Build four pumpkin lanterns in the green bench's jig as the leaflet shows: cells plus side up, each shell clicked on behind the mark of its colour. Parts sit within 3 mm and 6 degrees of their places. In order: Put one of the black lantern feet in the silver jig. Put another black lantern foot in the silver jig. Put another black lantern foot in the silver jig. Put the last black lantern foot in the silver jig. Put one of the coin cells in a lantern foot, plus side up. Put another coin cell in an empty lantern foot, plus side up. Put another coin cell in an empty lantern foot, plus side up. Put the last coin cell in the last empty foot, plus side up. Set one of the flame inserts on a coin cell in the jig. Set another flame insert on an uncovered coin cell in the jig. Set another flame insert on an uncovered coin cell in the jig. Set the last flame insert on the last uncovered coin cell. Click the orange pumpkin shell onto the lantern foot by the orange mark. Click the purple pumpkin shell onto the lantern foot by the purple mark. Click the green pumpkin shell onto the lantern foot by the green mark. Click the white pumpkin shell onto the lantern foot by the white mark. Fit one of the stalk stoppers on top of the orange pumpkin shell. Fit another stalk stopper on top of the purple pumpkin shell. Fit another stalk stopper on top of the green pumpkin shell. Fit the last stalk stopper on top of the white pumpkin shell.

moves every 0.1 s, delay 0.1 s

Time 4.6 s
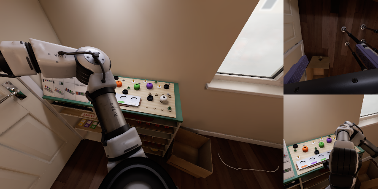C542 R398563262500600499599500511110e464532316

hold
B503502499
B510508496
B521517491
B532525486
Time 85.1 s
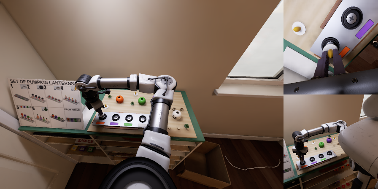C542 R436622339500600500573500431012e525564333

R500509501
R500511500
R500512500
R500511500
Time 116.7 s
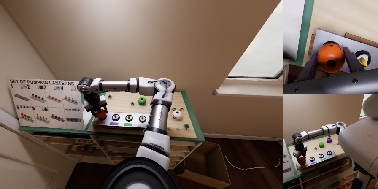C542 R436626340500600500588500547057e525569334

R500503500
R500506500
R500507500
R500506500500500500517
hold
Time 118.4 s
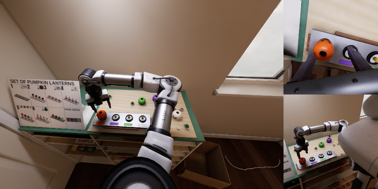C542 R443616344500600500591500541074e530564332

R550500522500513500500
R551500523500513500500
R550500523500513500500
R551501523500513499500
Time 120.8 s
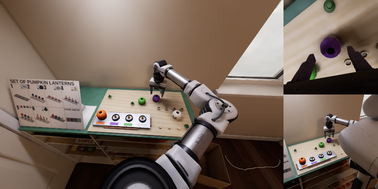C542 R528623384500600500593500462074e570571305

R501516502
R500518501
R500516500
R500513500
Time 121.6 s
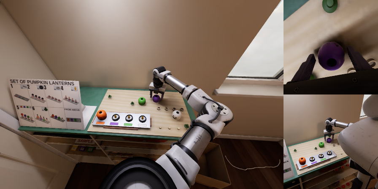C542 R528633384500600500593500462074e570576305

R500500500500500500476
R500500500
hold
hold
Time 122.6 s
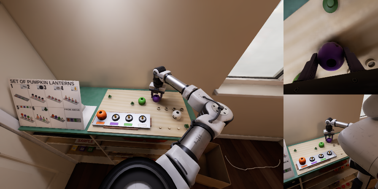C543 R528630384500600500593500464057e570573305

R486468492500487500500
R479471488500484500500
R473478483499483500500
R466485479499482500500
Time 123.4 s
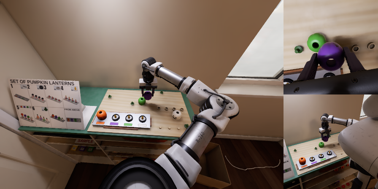C542 R508615372500600500600500506057e568566306

R458500474499480500500
R458500475499480500500
R459500475500480501500
R458500475500481501500
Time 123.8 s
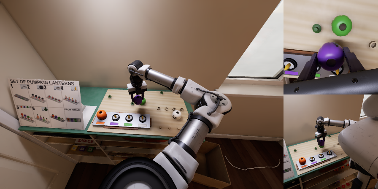C542 R491615361500600500594500534057e564566310

R458500474500481500500
R458500474499480500500
R459501474499480500500
R460503475499480500500
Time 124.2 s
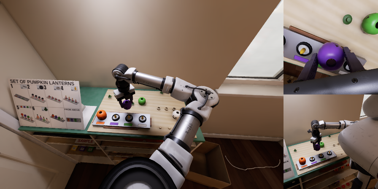C542 R474615350500600500581500559057e557566317

R462506477500482500500
R470509482500486501500
R481511488500491501500
R491508494
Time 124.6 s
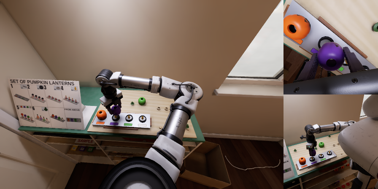C542 R459617340500600500562500578057e546567325

hold
hold
hold
R500504501
R501509501
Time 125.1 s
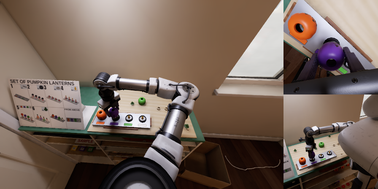C542 R457619339500600500561500579057e545567325

R501513500
R501514500
R500512500
R500511500
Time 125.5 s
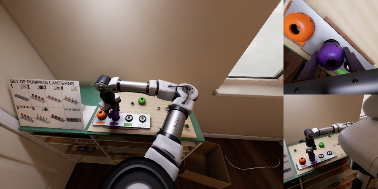C542 R457623339500600500561500579057e546570325

R500509500
R500508500
R500508500e498508501
R500510500
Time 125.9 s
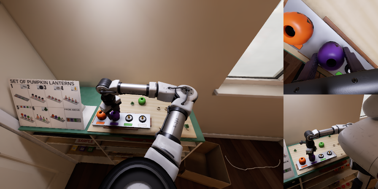C542 R457627339500600500561500579057e546572325

R500512500
R500514500
R500514500
hold
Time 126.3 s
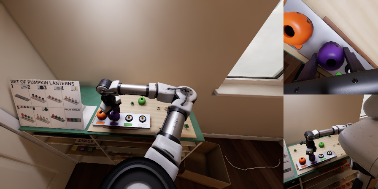C542 R457628340499600500561500579057e546573326

hold
R500509500
R500504500
R500500500
R500496500
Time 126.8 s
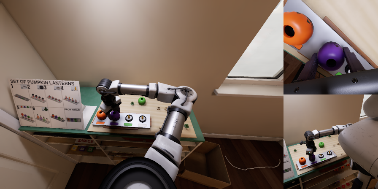C542 R457627339499600500561500579057e546573325

R500494500
R500493500
hold
hold
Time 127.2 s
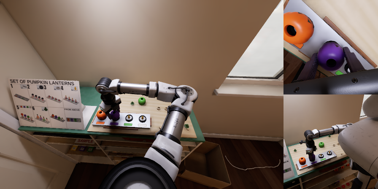C542 R457625339500600500561500579057e546571325

hold
R500504500
R500507500
R500506500
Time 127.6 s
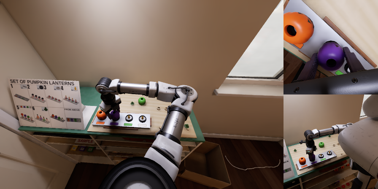C542 R457626339500600500561500579057e546572325

R500504500500500500517
hold
hold
hold
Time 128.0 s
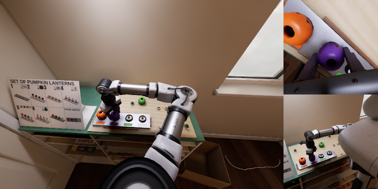C542 R457627339500600500561500579064e546573325

hold
hold
R500498500
R500489500
R501478501500501500500
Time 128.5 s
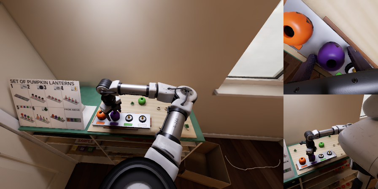C542 R457627339500600500561500579074e546573325

R505472504500503500500
R511473509500505500500
R522482519500509500500
R532492527500512500500
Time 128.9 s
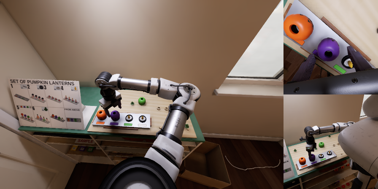C542 R459618341500600500564500577074e547567324

R540499532500515500500
R543501534500516499500
R543501535500517499500
R543500536500516500500
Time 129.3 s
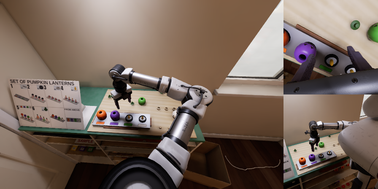C542 R476616355500600500580500560074e557567317

R543500536501516500500
R542501535501516500500
R537505530501515499500
R530509524500513499500
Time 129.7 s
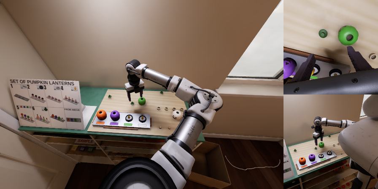C542 R493616370499600500591501541074e562568313

R519514515500509500500
R509517508501505500500
R502512502
R500505501
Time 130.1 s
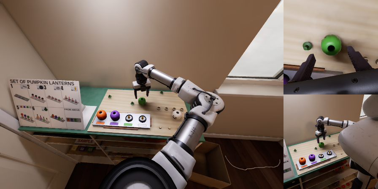C542 R500622376500600500595500530074e563570312

R500500500500500500500
R500500500
hold
R499504501
R499508502
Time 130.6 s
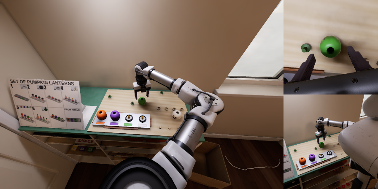C542 R500622376500600500595500530074e563570312

R499513503
R499515502
R500517501
R500516500
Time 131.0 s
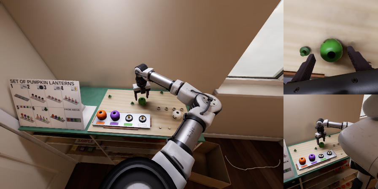C542 R500627377500600500595500530074e562573313

R500513500
R500509500
R500506500
R500503500
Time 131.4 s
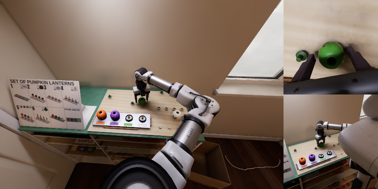C542 R500633377500600500595500530074e563575313

hold
hold
R500500500500500500476
hold
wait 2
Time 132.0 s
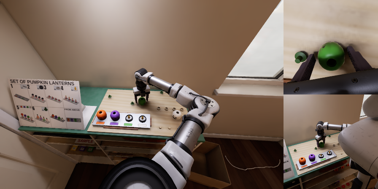C542 R500633377500600500595500530074e563576313

hold
hold
R500495500500501500490
R499485499500503500490e500497500
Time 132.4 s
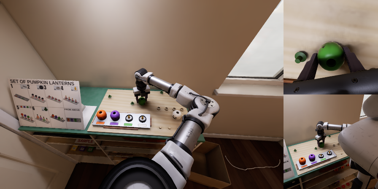C542 R500633377500600500596500530057e563576313

R498476496500507500500
R496472492500513500500
R494473488500517500500
R491476484500519500500
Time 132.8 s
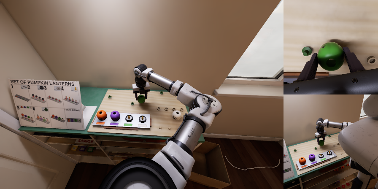C542 R499624374500600500599500517057e563573312

R489480480500519500500
R488485476500518500500
R487489473500518500500
R486494472500519501500
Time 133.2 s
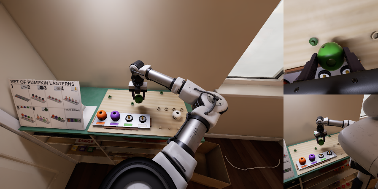C542 R494616364501600501599500487057e564567310

R485497472499519501500
R485499472499518500500
R485500472500518500500
R485501472500519500500
